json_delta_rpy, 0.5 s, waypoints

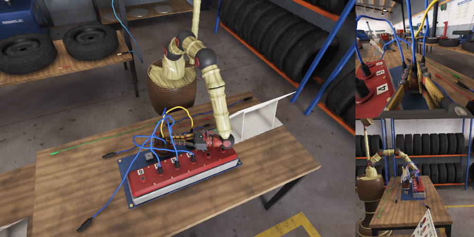R 556 -262 155, -57 -80 -19, -81 59 -1, 14. Base. Camera 1128 -549 1059, -58 31 -75, 46 89 1

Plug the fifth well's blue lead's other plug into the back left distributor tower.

{"arm": {"position": {"x": -1.2, "y": 0.3, "z": -16.2}, "rotation": {"roll": 0.5, "pitch": -0.1, "yaw": 0.0}, "grip": 0.00}, "base": {"forward": 0.0, "left": 0.2, "turn_left": 0.0}}
